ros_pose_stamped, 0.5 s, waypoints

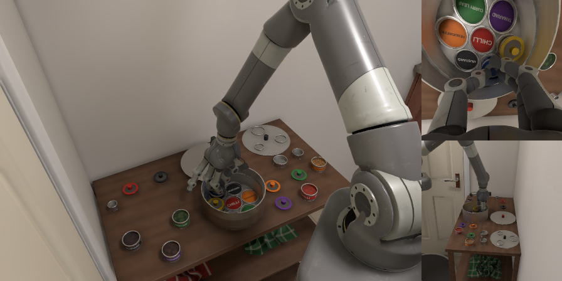R 515 -177 64, 9 15 -99, 38 91 17, 10, tips 0 -13 175, 30 3 174, 0 21 181, -30 95 176. Base. Camera 125 445 870, 42 -64 -64, -85 -52 -4
pose: {position: {x: 0.5149, y: -0.1774, z: 0.0640}, orientation: {x: 0.198, y: 0.976, z: 0.081, w: 0.028}}
gripper: {position: 0.0104}
thumb: {thumb_x: 0.0000, thumb_y: -0.0130, thumb_z: 0.1748}
index: {index_x: 0.0303, index_y: 0.0031, index_z: 0.1741}
middle: {middle_x: 0.0000, middle_y: 0.0207, middle_z: 0.1811}
ring: {ring_x: -0.0303, ring_y: 0.0948, ring_z: 0.1762}
base: {forward: 0.0000, left: 0.0000, turn_left: 0.000}

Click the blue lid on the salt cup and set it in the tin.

pose: {position: {x: 0.5317, y: -0.1701, z: 0.1271}, orientation: {x: 0.183, y: 0.982, z: 0.033, w: 0.015}}
gripper: {position: 0.0227}
thumb: {thumb_x: 0.0000, thumb_y: -0.0219, thumb_z: 0.1751}
index: {index_x: 0.0303, index_y: 0.0172, index_z: 0.1765}
middle: {middle_x: 0.0000, middle_y: 0.0232, middle_z: 0.1786}
ring: {ring_x: -0.0303, ring_y: 0.1123, ring_z: 0.1667}
base: {forward: 0.0002, left: 0.0000, turn_left: 0.000}
